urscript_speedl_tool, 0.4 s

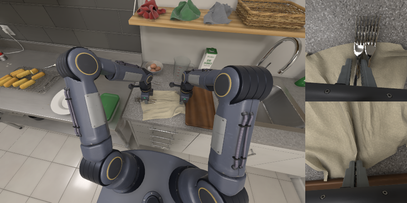R 196 614 443, 0 100 0, 19 0 98, 2. L -42 616 456, 0 100 0, 9 0 100, 17. Base. Head 11 54. Camera 636, 0 81 59, 100 0 0

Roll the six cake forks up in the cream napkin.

speedl(in_tool([0.000, 0.000, 0.000, 0.00, 0.00, 0.00]), a=5) # right
rq_move(255) # right
speedl(in_tool([0.000, 0.000, 0.000, 0.00, 0.00, 0.00]), a=5) # left
rq_move(234) # left
set_base([0.000, 0.000, 0.000])
set_head([0.00, 0.00])
